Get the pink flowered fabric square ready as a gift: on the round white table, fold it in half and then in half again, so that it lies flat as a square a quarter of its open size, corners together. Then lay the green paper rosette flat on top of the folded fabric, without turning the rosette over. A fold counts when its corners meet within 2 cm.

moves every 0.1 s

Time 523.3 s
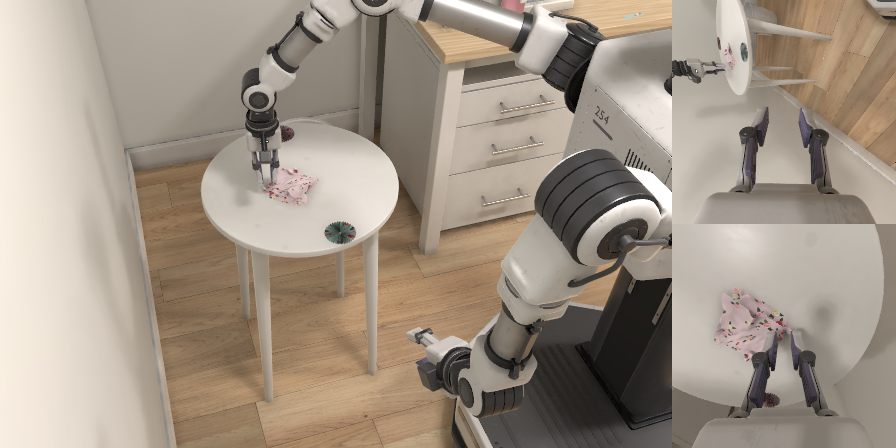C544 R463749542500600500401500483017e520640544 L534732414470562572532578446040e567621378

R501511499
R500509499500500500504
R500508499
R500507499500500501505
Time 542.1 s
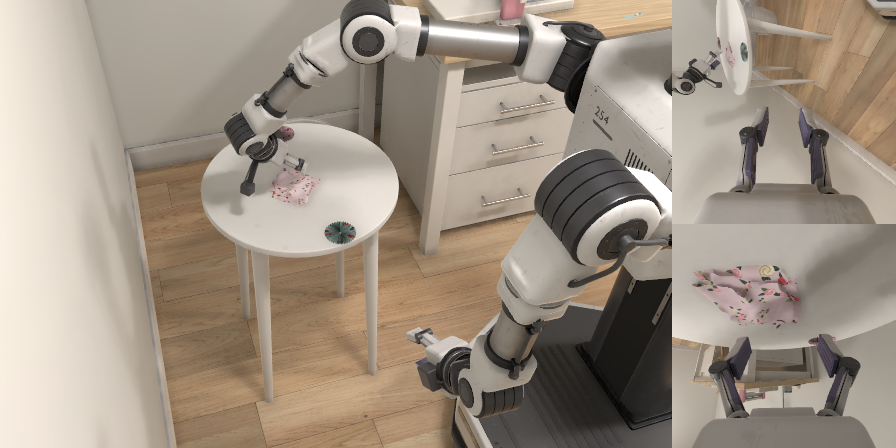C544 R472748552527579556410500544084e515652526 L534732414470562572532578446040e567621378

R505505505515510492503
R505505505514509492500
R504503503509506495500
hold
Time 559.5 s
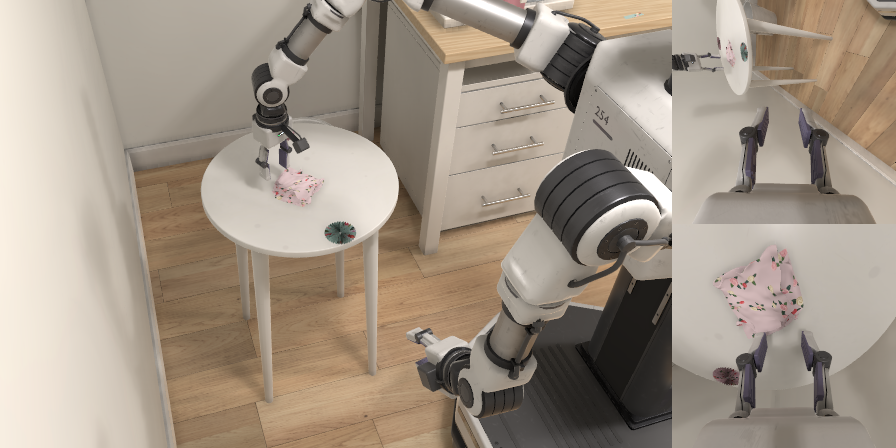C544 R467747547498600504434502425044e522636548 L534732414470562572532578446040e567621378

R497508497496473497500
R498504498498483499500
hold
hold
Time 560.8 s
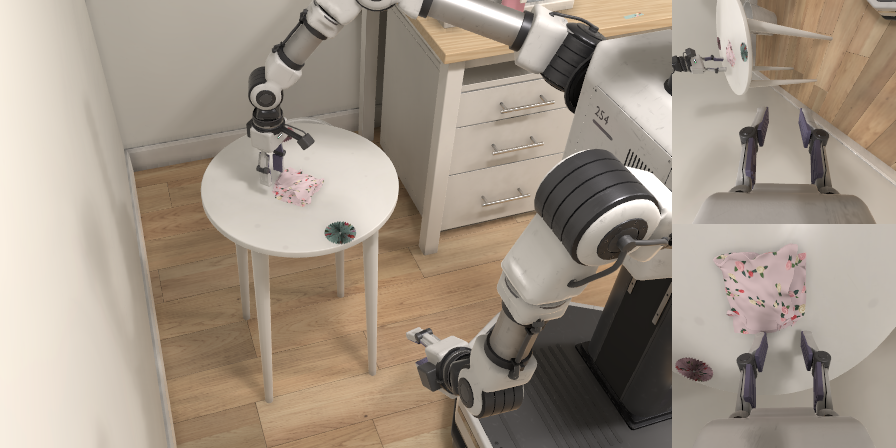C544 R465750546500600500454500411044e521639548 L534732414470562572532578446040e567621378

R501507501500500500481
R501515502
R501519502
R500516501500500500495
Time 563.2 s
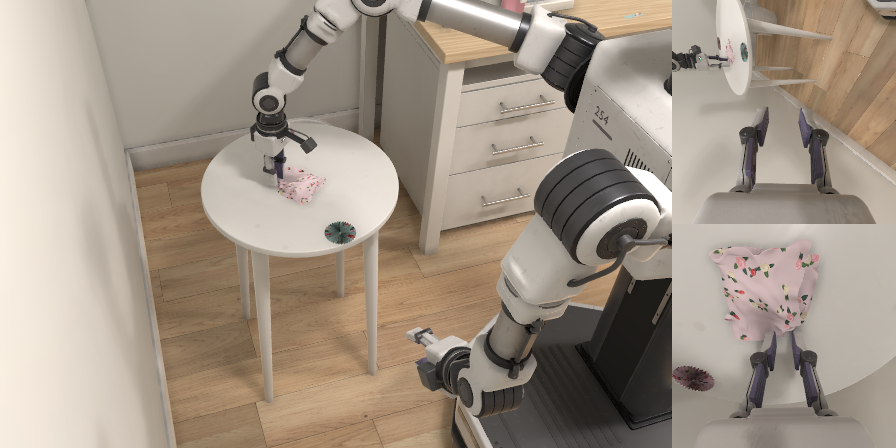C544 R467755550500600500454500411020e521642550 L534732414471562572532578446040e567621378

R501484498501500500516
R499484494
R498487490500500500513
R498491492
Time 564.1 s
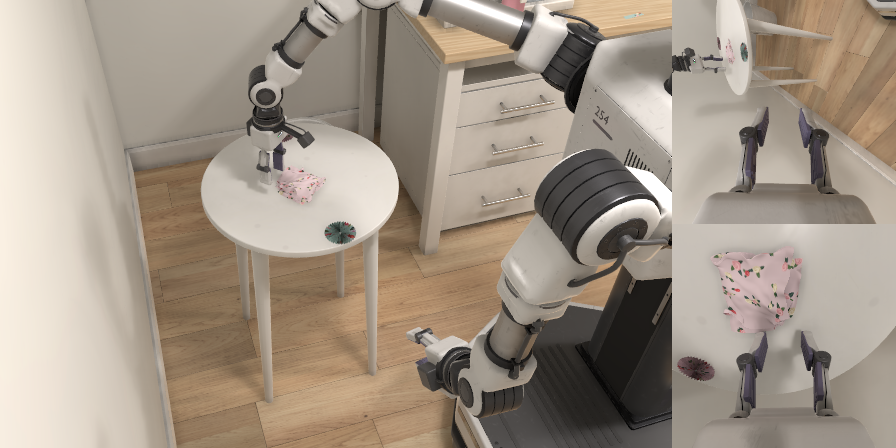C544 R466749547500600500454500411044e521638548 L534732414470562572532578446040e567621378

R503497500501507501506
R504496501503515502512
R505496502504519502500
R505496502503520502505
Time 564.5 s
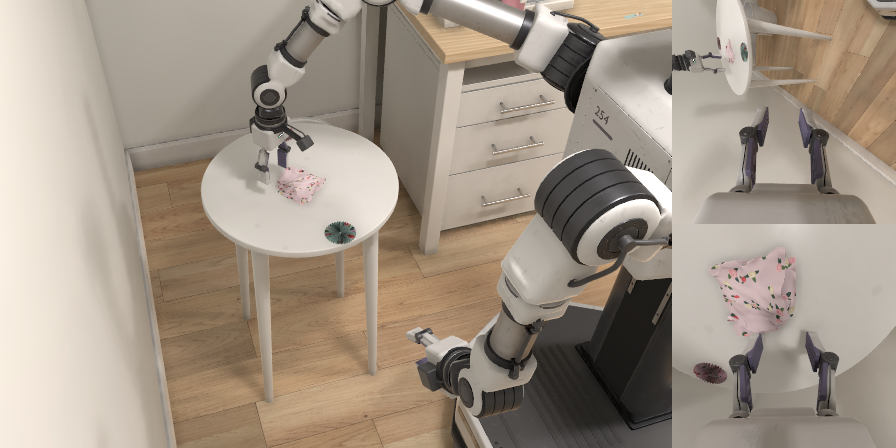C544 R467749547499600503441502420056e522637548 L534732414470562572532578446040e567621378

R505496502503519503500
R505496503503519503504
R506496503503520503500
R506496503503520503504
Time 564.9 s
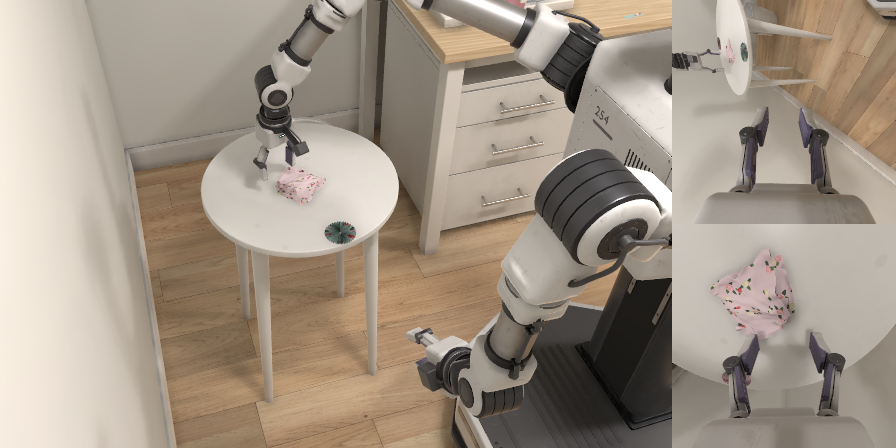C544 R468748548496600507424502435065e523634549 L534732414470562572532578446040e567621378

R506497502503520503500
R506498502503520503503
R506498503503520503500
R506498503503519503500
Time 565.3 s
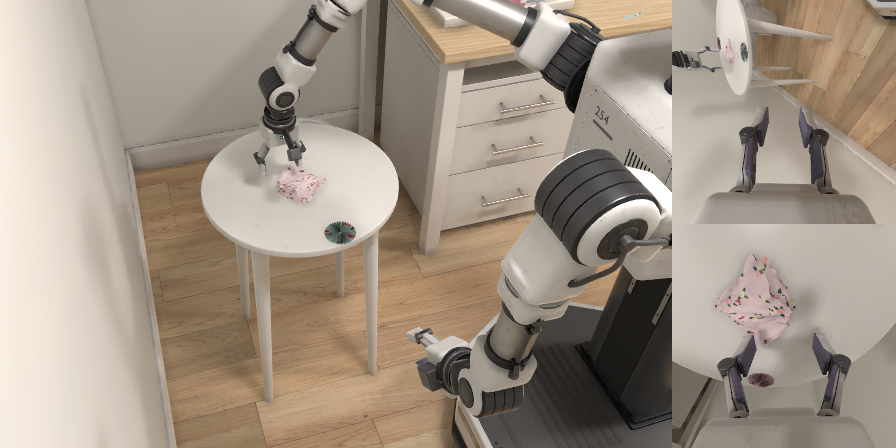C544 R470747549495599512409500459073e524633549 L534732414470562572532578446040e567621378

R506498503504519502500
R506498502504519501505
R506499502504520500500
R506499503504520500500
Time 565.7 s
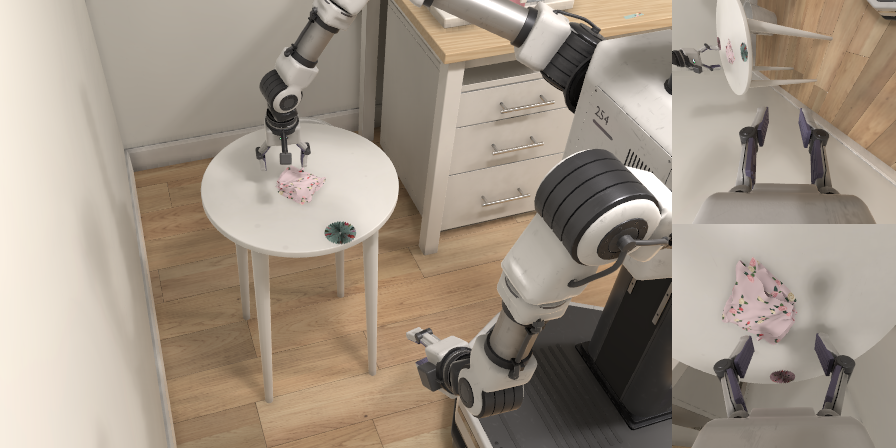C544 R472747550497598519401500487078e523632548 L534732414470562572532578446040e567621378

R506499503505519499500
R506498503506519499504
R505499502506519498500
R505499502507518498500
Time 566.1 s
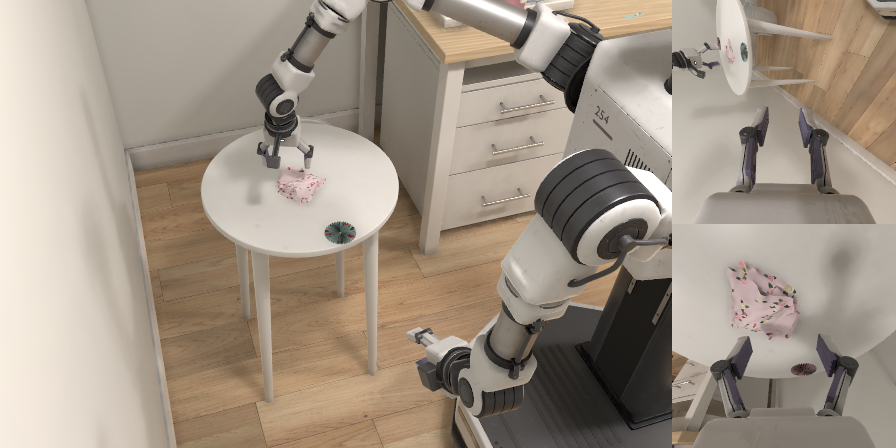C544 R474747552505597525401501514082e522634544 L534732414470562572532578446040e567621378

R505499503507518497500
R505499503508518497503
R505498503509518497500
R505499503510517497500
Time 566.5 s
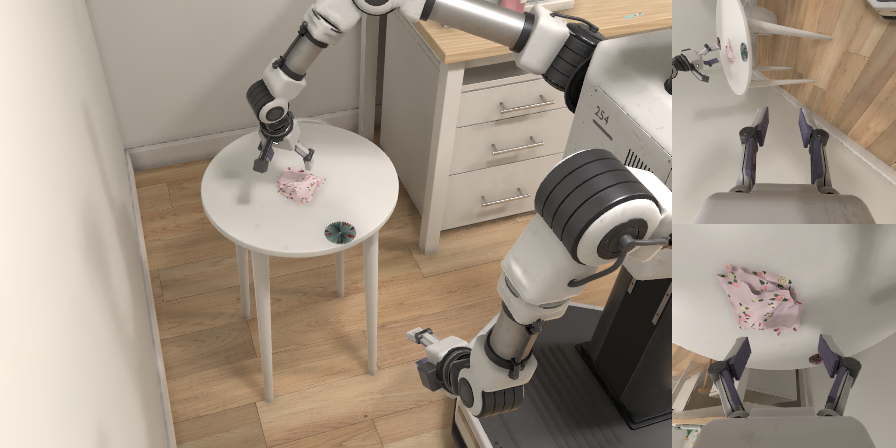C544 R475747553516593533408502538085e520638540 L534732414470562572532578446040e567621378

R505499504511516496500
R504500505512516495500
R503500506512514494500
R503501507513513493500
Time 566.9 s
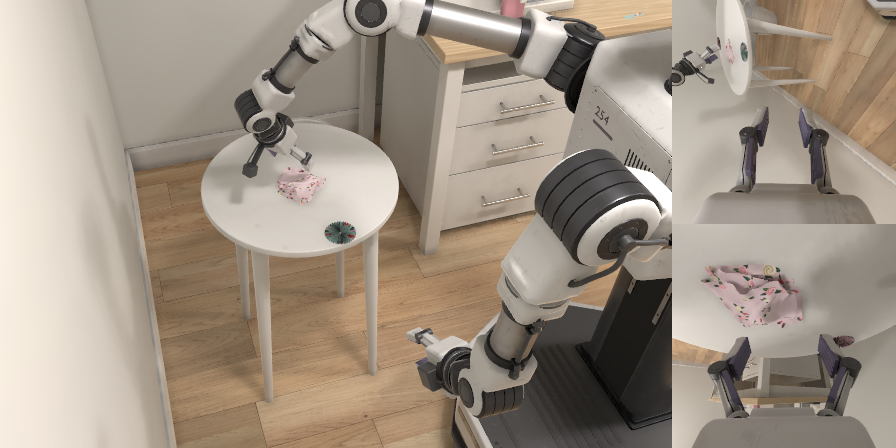C544 R476747555528587541417501556085e517645535 L534732414470562572532578446040e567621378

R502503508514511491500
R501505510514510490500
R499507511514508488500
R499508512513506488500
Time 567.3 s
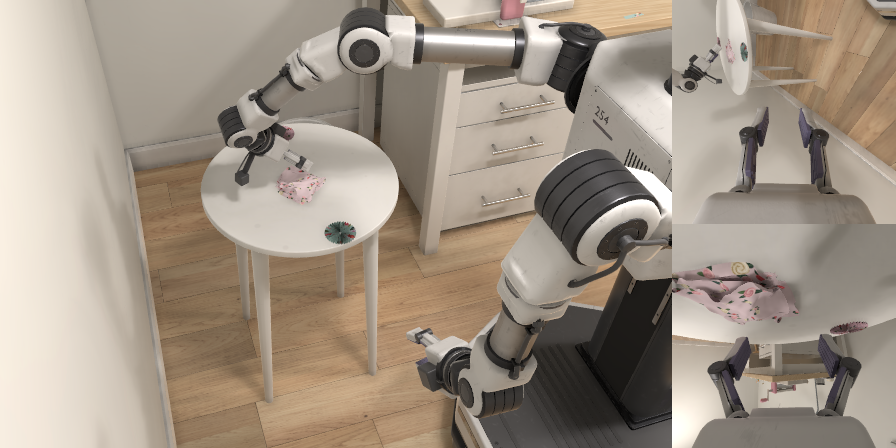C544 R476749559547572551427499569085e515663530 L534732414470562572532578446040e567621378

R501506507508504491500
hold
hold
hold
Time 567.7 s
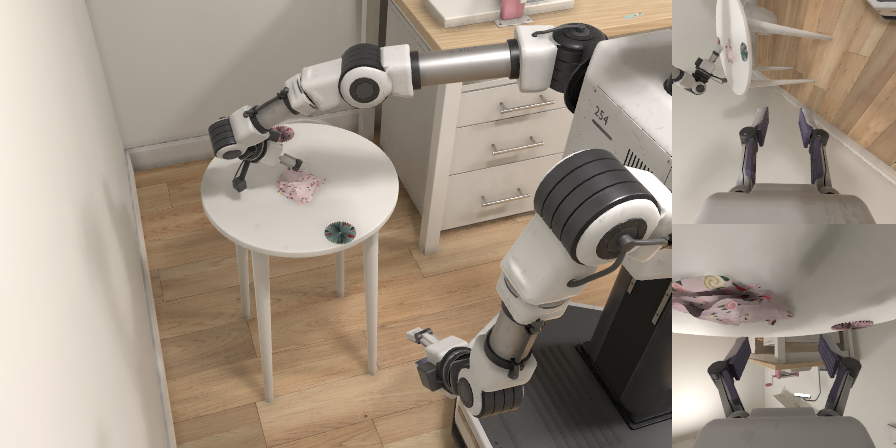C544 R476751561555564553430501571085e515677529 L534732414470562572532578446040e567621378

hold
hold
R502493497495496505492
R502488493490493509482
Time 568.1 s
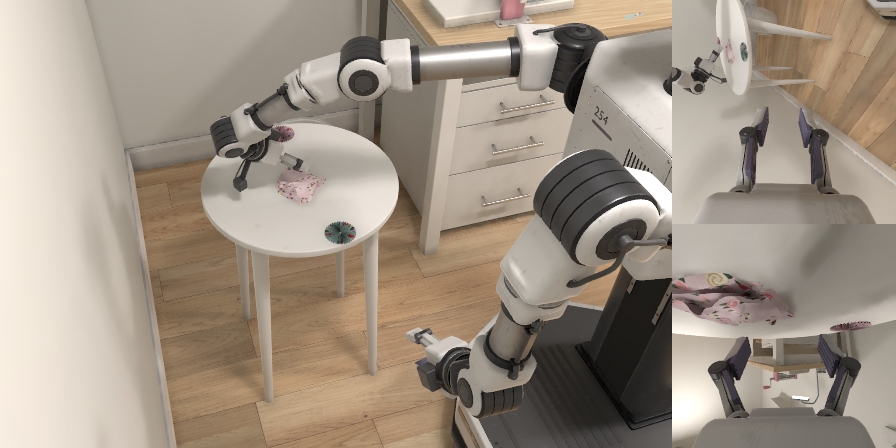C544 R476750560551568553427501569079e515673529 L534732414471562572532578446040e567621378

R503483489487491512500
R503486487486491512484
R503490487485492512500
R503494486485492512485
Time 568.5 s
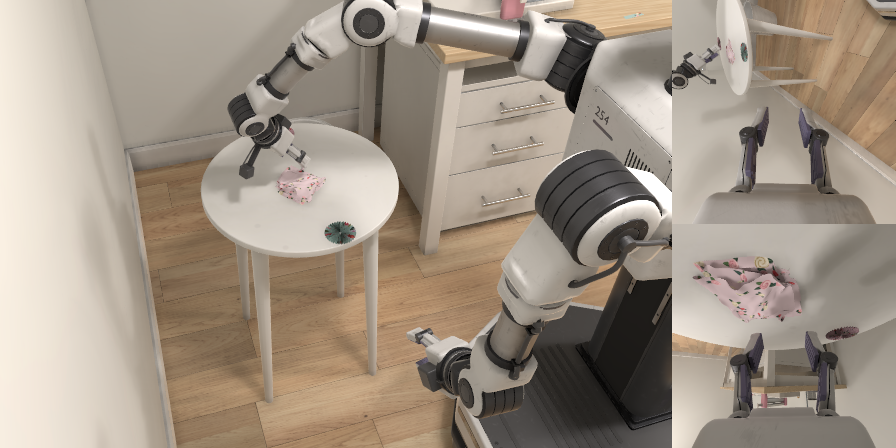C544 R477746555532584543420500559051e516648533 L534732414471562572532578446040e567621378

R503497485485493511500
R504498483484494511484
R504500483483495510500
R504501483483495510485
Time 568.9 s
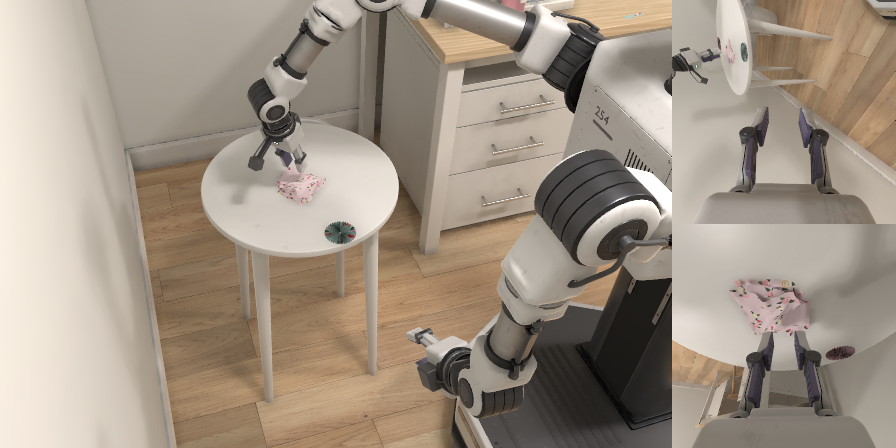C544 R478746549516595526415500552024e521635540 L534732414471562572532578446040e567621378

R504502483483495509500
R504503483483495509491
R504507483484496509500
R504512486486497508500
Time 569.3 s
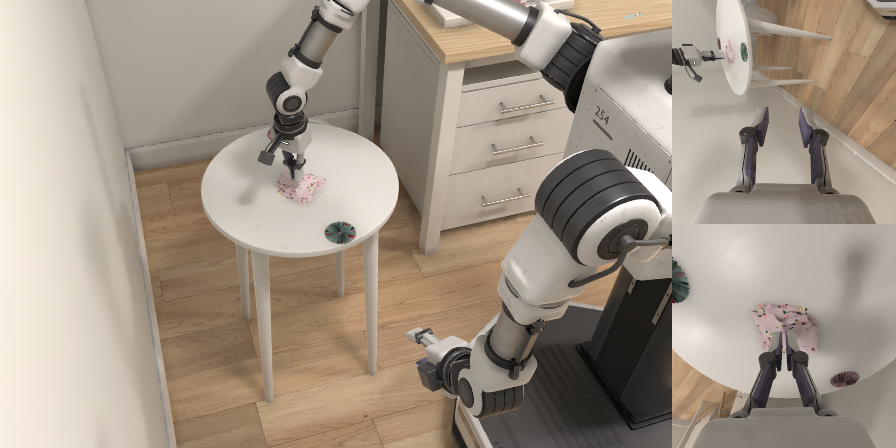C544 R479748542503600506412500547004e524631548 L534732414470562572532578446040e567621378

R503517492491498505500
R502519497
R501518499499500500500
R501515499500500500510
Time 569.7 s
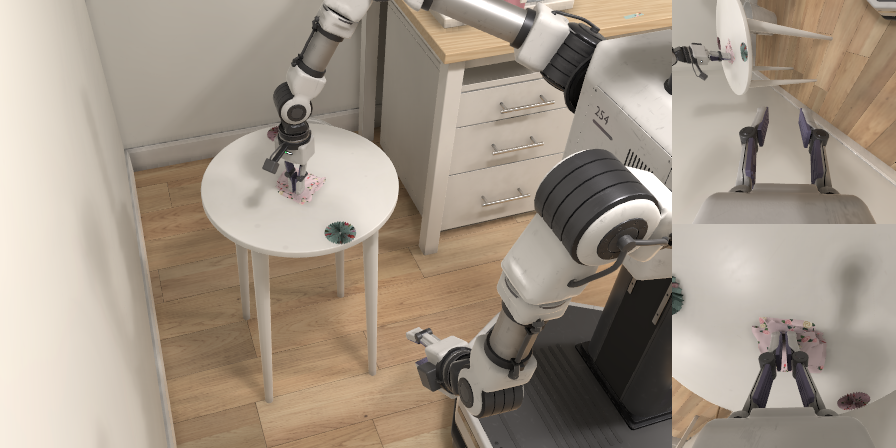C544 R479755541500600500411500546004e523635549 L534732414470562572532578446040e567621378

R501508500
hold
hold
hold
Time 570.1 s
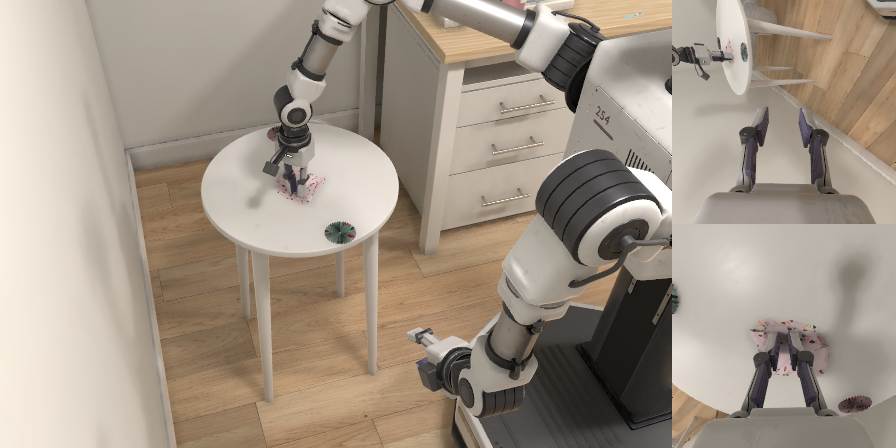C544 R479757541500600500411500546013e522636548 L534732414470562572531578446040e567621378

hold
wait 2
R502494500
R502487500500500500509
R501482501501500499500
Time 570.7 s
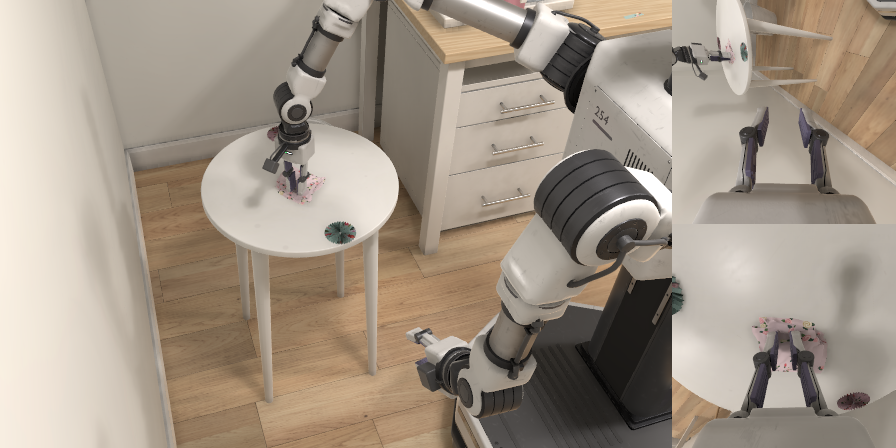C544 R479755541500600500411500546015e523635549 L534732414471562572532578446040e567621378

R501481502502500499536
R501481505506500497500
R502482509511500495540
R502484512515500493532
